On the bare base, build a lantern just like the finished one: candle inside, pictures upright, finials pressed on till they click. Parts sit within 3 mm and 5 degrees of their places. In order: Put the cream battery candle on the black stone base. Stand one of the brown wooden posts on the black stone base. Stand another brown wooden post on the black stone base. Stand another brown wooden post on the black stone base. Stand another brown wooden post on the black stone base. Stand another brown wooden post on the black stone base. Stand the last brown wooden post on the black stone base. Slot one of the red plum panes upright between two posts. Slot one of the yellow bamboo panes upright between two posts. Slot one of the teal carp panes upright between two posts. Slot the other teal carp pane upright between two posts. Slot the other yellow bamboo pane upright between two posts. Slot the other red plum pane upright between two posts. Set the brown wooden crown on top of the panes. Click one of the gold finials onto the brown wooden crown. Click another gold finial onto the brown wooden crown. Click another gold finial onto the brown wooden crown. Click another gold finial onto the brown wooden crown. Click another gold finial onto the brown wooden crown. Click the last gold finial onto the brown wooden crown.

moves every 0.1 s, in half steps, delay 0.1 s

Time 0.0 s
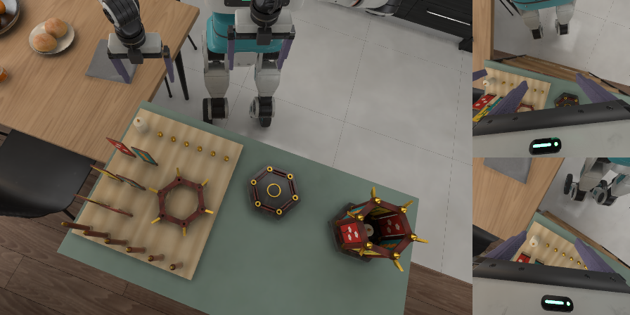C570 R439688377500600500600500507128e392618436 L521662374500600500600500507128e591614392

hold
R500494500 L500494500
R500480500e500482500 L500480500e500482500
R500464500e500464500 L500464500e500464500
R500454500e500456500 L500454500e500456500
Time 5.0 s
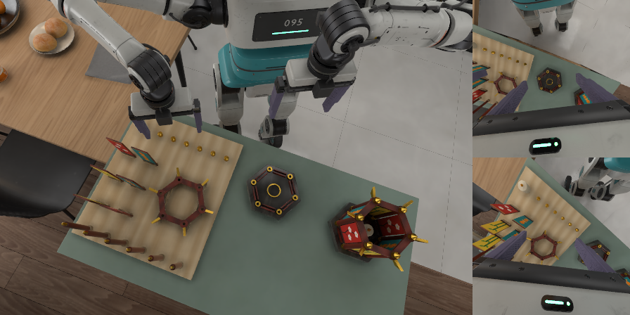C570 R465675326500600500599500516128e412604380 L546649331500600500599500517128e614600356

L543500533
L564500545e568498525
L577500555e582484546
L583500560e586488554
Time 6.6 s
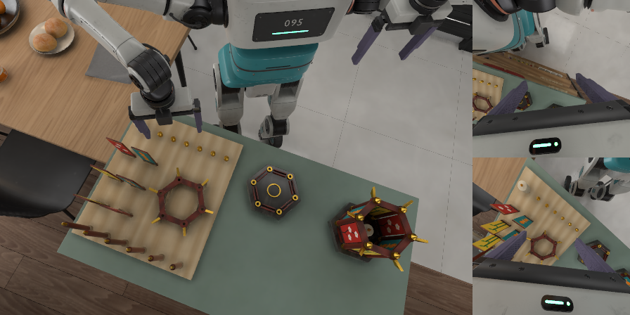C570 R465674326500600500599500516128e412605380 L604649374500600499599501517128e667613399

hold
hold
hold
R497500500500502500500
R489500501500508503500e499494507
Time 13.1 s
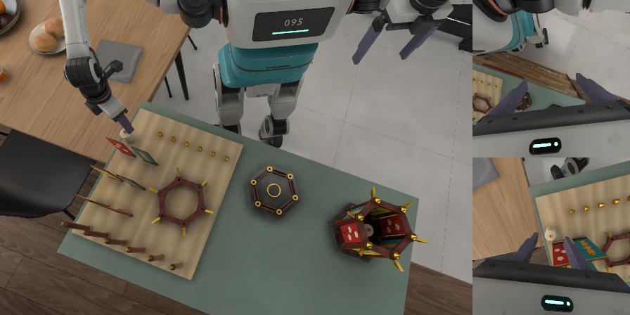C570 R416706346500600500578500437068e404623418 L604649374500600500599500517128e668613399

R495512496500476500500
R498512499500486500500
R500512500500494500500
hold
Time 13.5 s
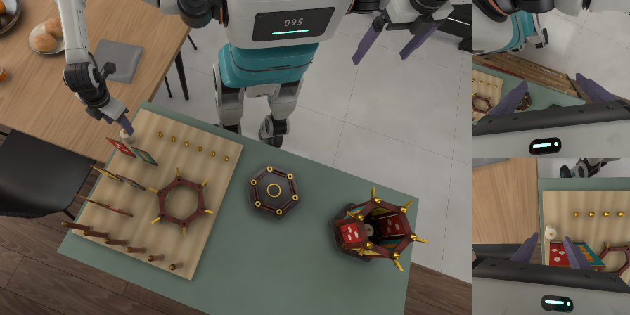C570 R415708345500600500588500453068e404623417 L604649374500600500599500517128e668613399

hold
hold
hold
hold
R500510500
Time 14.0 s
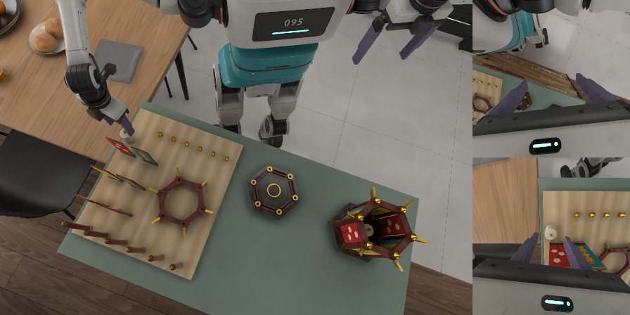C570 R415709345500600500588500453068e404623416 L604649374500600500599500517128e668613399

R498522499500500500497
R498540499
R498556499
R498562499499500502500
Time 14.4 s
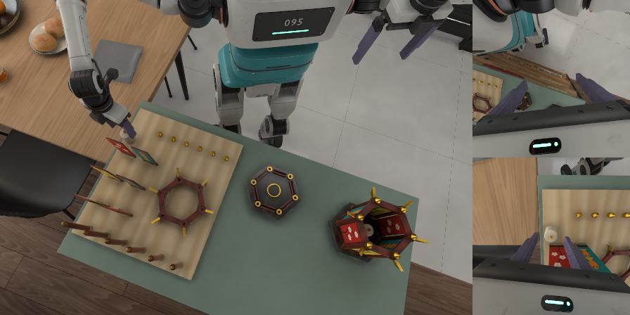C570 R415714344500600500588500453068e403624415 L604649374500600500599500517128e668613399

R498558499
R500542500500500500485
R500524500
R500510500
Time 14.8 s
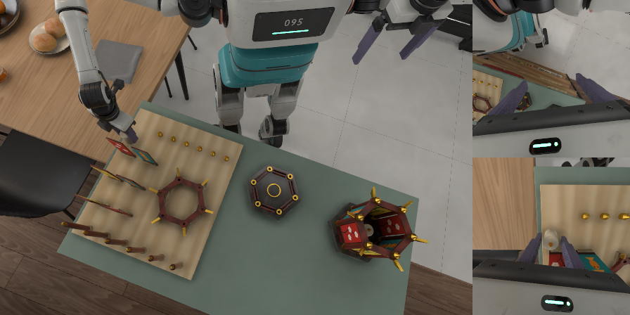C570 R414727344500600500589500453050e402625410 L604649374500600500599500517128e668613399

hold
hold
R500500500500500500460
R500500500500500500460
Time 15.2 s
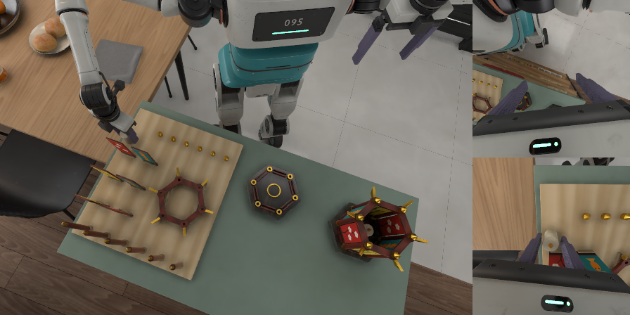C570 R415728344500600500589500453040e402625409 L604649374500600500599500517128e668613399

R500500500500500500490
R500500500500500500490
R500500500500500500490
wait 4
R500488500
R503476500500502500500e501504514
R519472493500504500500e500506503
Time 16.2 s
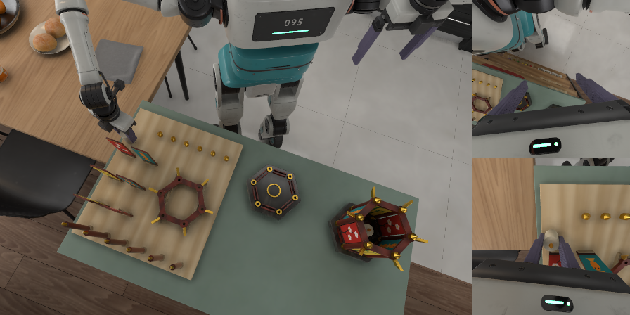C570 R415727344500600500588500453036e402625410 L604649374500600500599500517128e668613399

R540474485500508500500e498506490
R568482474500510500500
R589490466500512500500
R597494465500514500500
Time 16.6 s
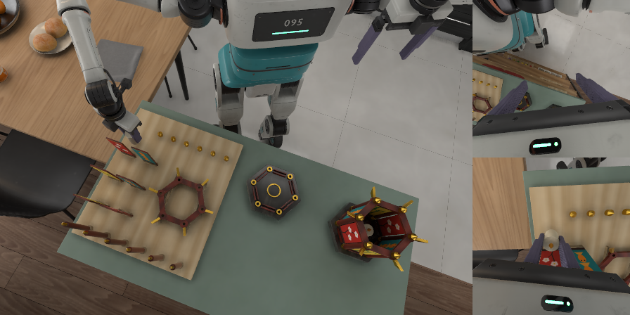C570 R423721341500600500586500449036e402627408 L604649374500600500599500517128e668613399

R598494464498516499500
R600494465498516499500
R600494465501516498500
R598494464501514498500
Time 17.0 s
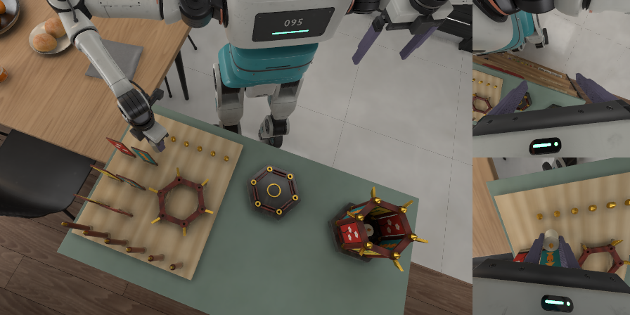C570 R445720333499600500579500439036e402635392 L604649374500600500599500517128e668613399

R598494464498514499500
R600494462498516499500
R600492462498516499500e548538403
R598494464500514500500e555528404
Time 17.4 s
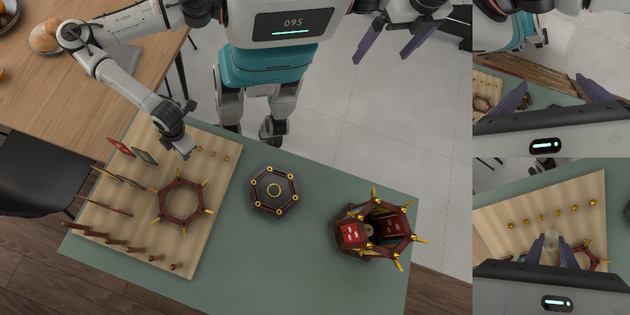C570 R467719325500600500572500430036e408646371 L604649374500600500599500517128e668613399

R598494464500514500500
R600492465498516499500
R598492464498516499500
R598494464498514499500
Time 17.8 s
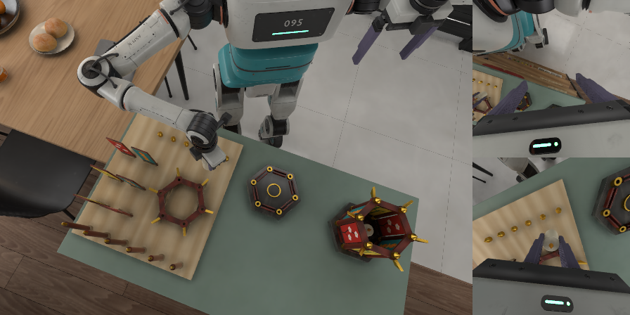C570 R489717317499600500563500422036e422652350 L604649374500600500599500517128e667613399

R600494465498514499500
R598494464498514499500
R598494464498514499500
R598494464498516499500
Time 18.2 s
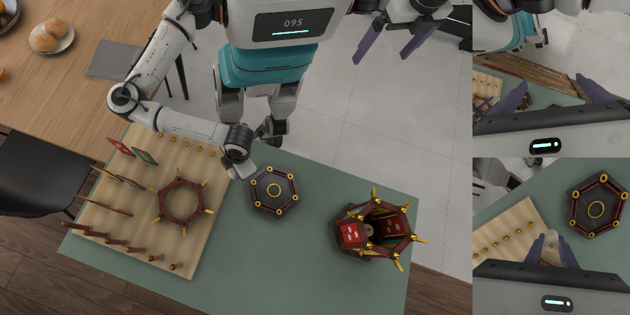C570 R511716310500600500554500416036e441655336 L604649374500600500599500517128e667613399

R598492464498516499500
R594494466498514499500
R587498467498512499500
R566510476498510499500
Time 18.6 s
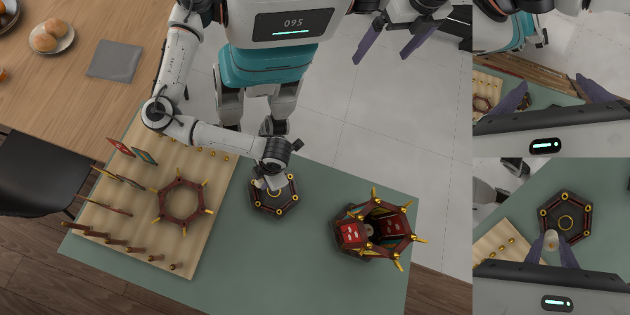C570 R533714302499600500543501410036e463655327 L604649374500600500599500517128e667613399

R541520483498508499500
R518524492
R504522498
hold
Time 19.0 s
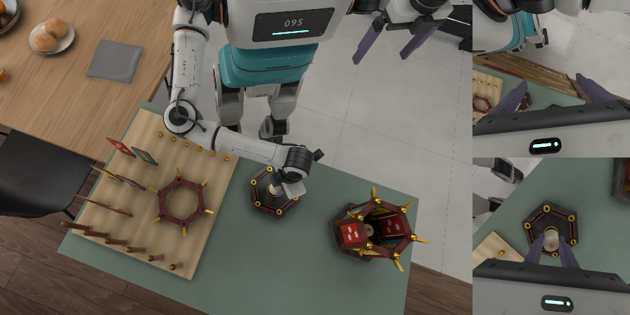C570 R543718298500600500538500407036e474656326 L604649374500600500599500517128e667613399

R498504499
R498500499
hold
hold
hold
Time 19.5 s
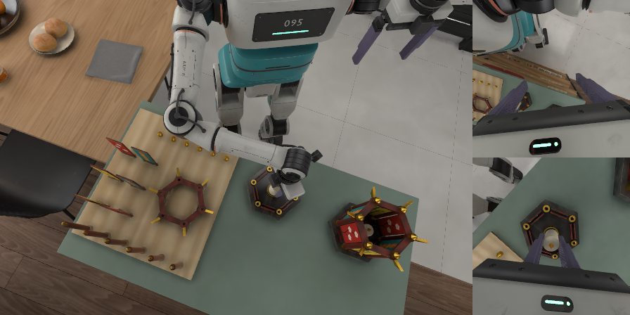C570 R543719298500600500538500407036e474657326 L604649374500600500599500517128e668613399

hold
R500504500
R499508502
R500512503
R502512501
R500512500
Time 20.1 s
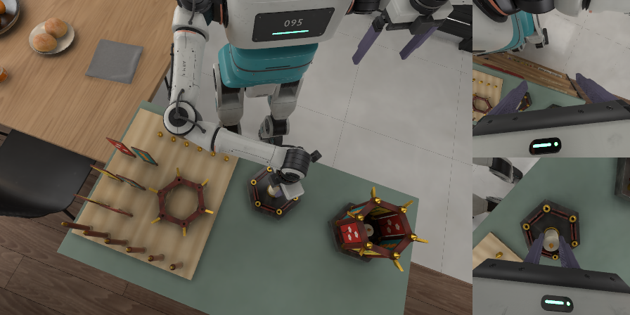C570 R543721298500600500538500408036e474658327 L604649374500600500599500517128e668613399

R500512500
R500508500
hold
hold
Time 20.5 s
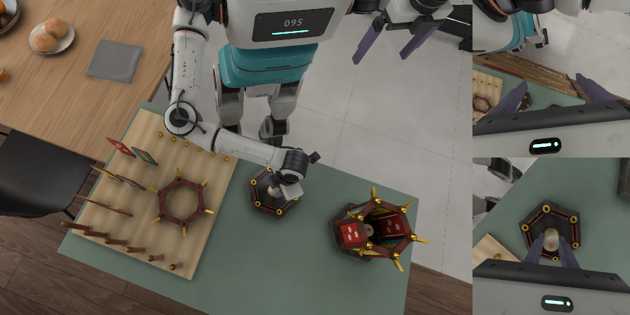C570 R543723298500600500538500408036e474658327 L604649374500600500599500517128e668613399

R500502500500500500518
hold
hold
hold
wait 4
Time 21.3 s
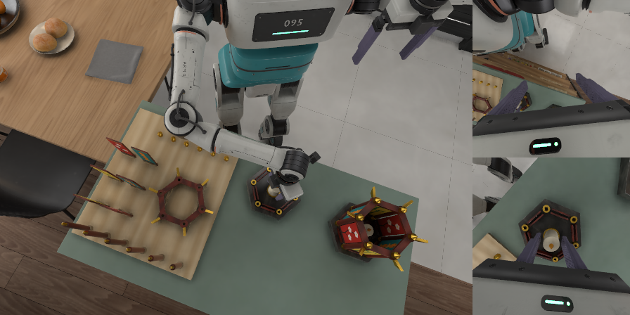C570 R543723298500600500538500408054e474659327 L604649374500600500599500517128e668613399

R500488500
R500472500
R500454500
R497444497500498500500
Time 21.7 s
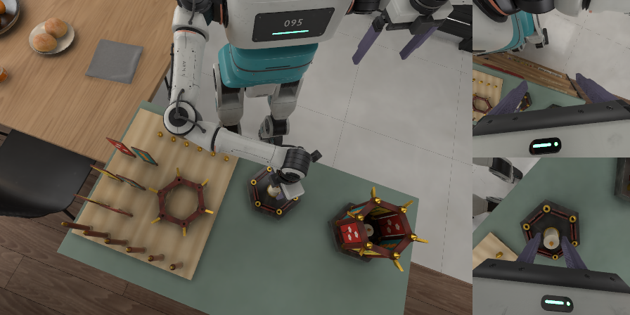C570 R543719298500600500538500408054e474657326 L604649374500600500599500517128e668613399

R482448487497492503500
R464458474496484505497
R442468457495478506500
R423472443492474506500
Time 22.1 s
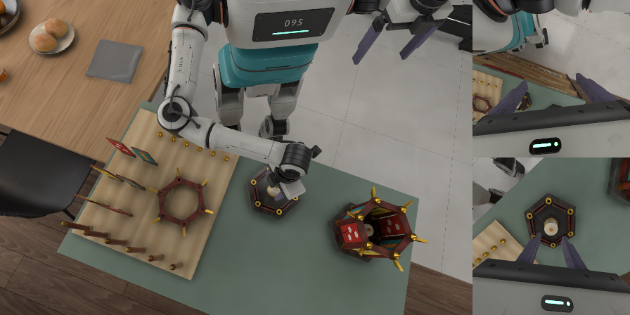C570 R538708294498600497546499411054e471651325 L604649374500600500599500517128e668613399

R414476438491472508500
R412476436491472508500
R412476436492472509500
R414474438492470509500
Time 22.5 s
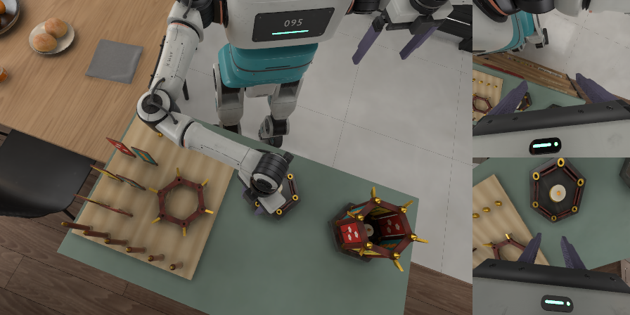C570 R519703280494599490564496423051e461646326 L604649374500600500599500517128e668613399

R414476438491470508500
R415474436491470508497
R415474436491472508500
R415474436491472508496
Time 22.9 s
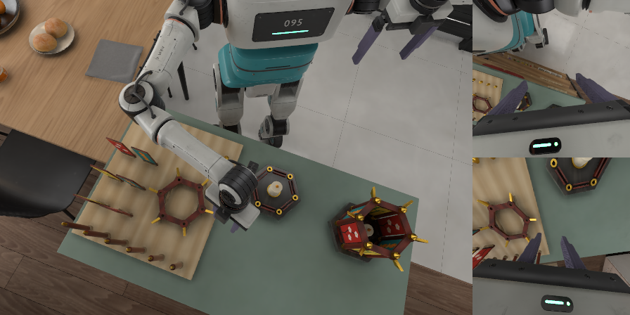C570 R502698268492598483578496438051e452642329 L604649374500600500599500517128e668613399

R415476436489470509500
R415474436489470509500
R417476437491472508500
R422480440491474508500
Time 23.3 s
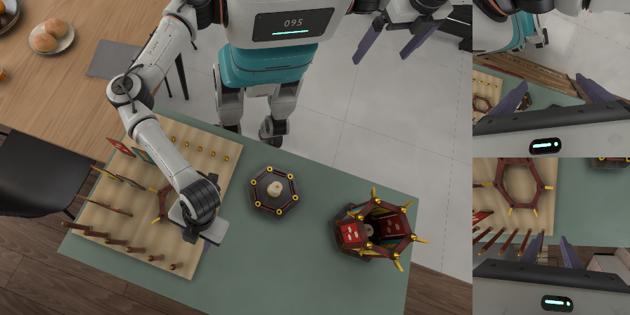C570 R481691252491596473591498460047e446638331 L604649374500600500599500517128e668613399

R437490453492478506500
R457504467495484506500
R476514482496490505500
R492516491
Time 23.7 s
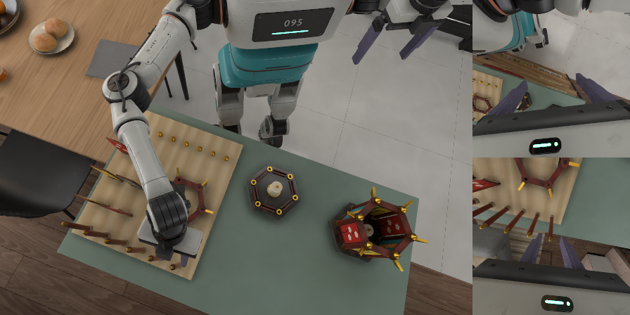C570 R469691243491594468597500474047e444637332 L604649374500600500599500517128e668613399

R498510496499498502500
R501504498
hold
hold
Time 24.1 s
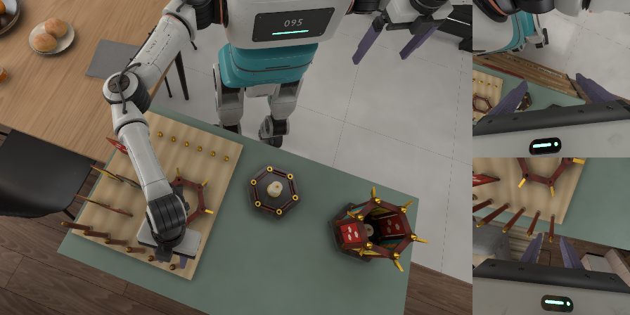C570 R468692242491594467597501476047e444638332 L604649374500600500599500517128e668613399

hold
R498508499
R500518494498500499493
R498534487
R496548483501500498484
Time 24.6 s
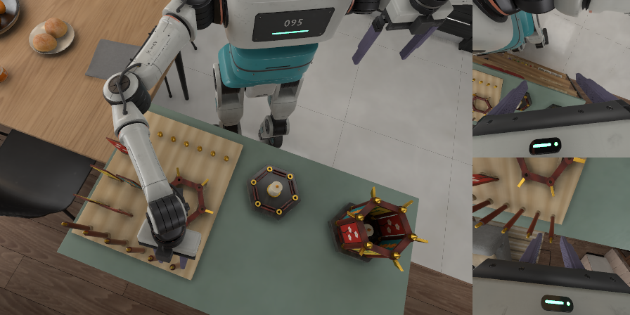C570 R468694241491594467597500475047e444639332 L604649374500600500599500517128e667613399

R497552482
R496550483498500499497
R498536487497500500500
R497520492
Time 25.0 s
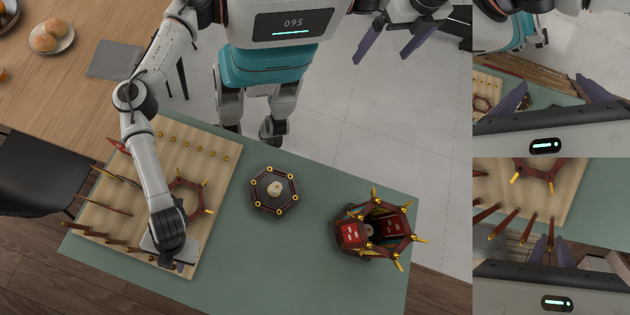C570 R467705237492594467597499476028e447644331 L604649374500600500599500517128e668613399

R498508496
hold
hold
R502500501500500500472
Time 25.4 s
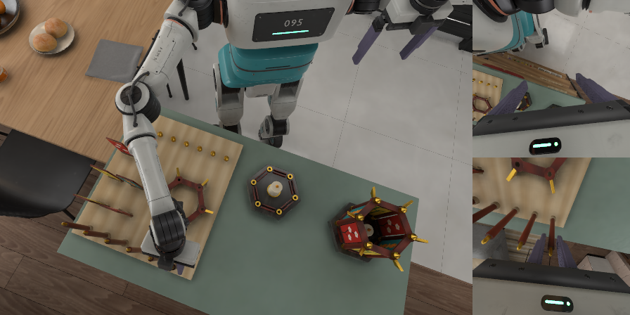C570 R467708236492594467597500476028e448645330 L604649374500600500599500517128e668613399

hold
R500500500
hold
hold
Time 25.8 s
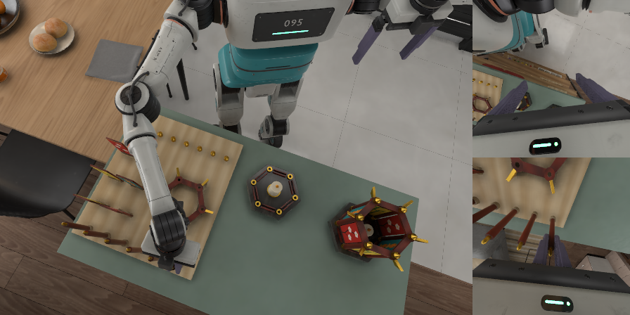C570 R467708237492594467597500475015e448645330 L604649374500600500599500517128e668613399

hold
R501488498
R501474498
R503466503
R509466508
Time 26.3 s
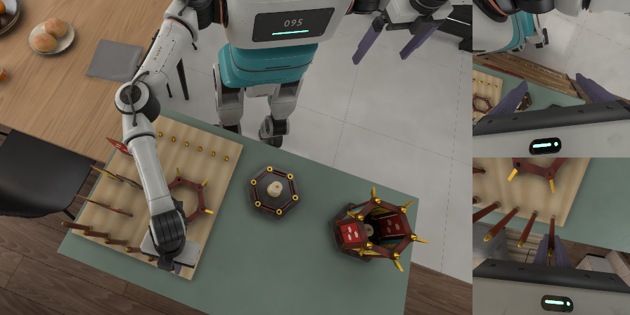C570 R467705236492594467597500475015e448644330 L604649374500600500599500517128e667613399

R524468521
R543468535
R563468550
R575470560
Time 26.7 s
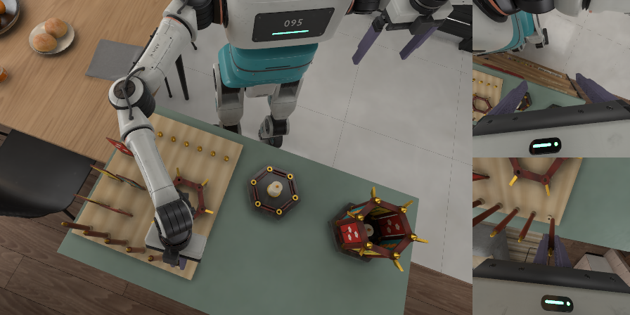C570 R472698241492594466597500475015e445641331 L604649374500600500599500517128e667613399

R578474563
R581476563
R581476563
R582476564
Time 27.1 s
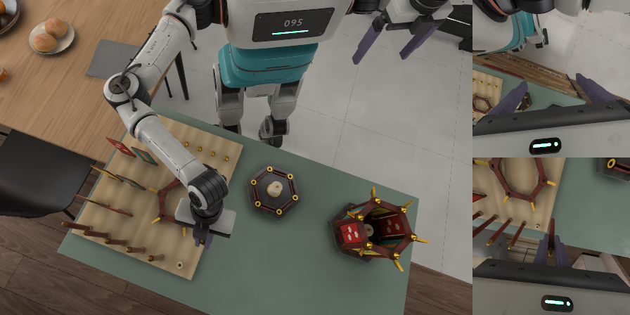C570 R489692255492594466597500475015e444639332 L604649374500600500599500517128e667613399

R582476564
R579476564
R579476564
R582478564
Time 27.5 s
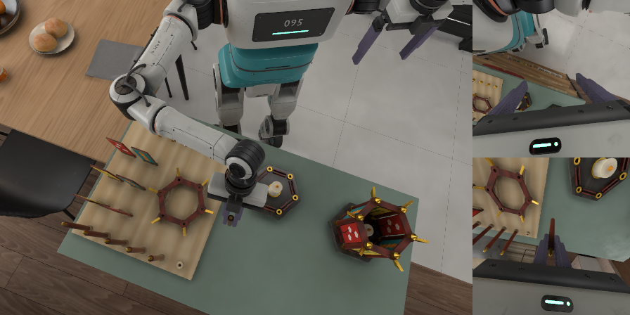C570 R507686269492594466597499475015e449637330 L604649374500600500599500517128e667613399

R581476563
R581476563e553478485
R579476564e559464488
R579478564e559448493
